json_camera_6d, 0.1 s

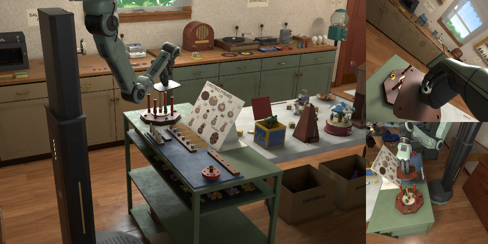R -104 -236 2404, 10 88 47, -28 -43 86, 24, tips 20 34 148, 31 76 150, 8 78 150, -14 52 67. Base. Camera 1772, 1 -92 -38
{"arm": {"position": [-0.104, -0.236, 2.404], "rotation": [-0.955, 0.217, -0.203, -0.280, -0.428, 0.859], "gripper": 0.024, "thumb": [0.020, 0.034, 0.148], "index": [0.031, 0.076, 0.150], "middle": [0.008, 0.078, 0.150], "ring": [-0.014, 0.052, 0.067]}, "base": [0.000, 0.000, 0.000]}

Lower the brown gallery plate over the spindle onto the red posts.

{"arm": {"position": [-0.120, -0.261, 2.445], "rotation": [-0.968, 0.153, -0.199, -0.246, -0.420, 0.873], "gripper": 0.009, "thumb": [0.021, 0.051, 0.143], "index": [0.030, 0.069, 0.147], "middle": [0.008, 0.069, 0.147], "ring": [-0.013, 0.051, 0.067]}, "base": [0.000, 0.000, 0.000]}
